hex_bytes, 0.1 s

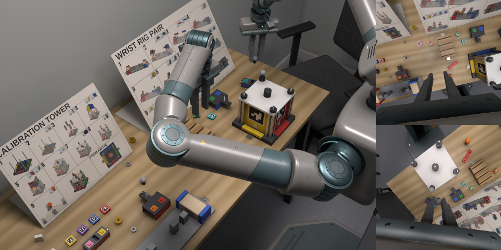R 225 1034 1361, -1 100 1, -99 -1 -13, 20. L 15 1017 1072, 0 100 0, 71 0 71, 34. Base. Camera 1275, -2 71 70, 100 3 0

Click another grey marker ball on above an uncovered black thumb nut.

8D57217F3800800800FFF800800800800800800BB9800800800
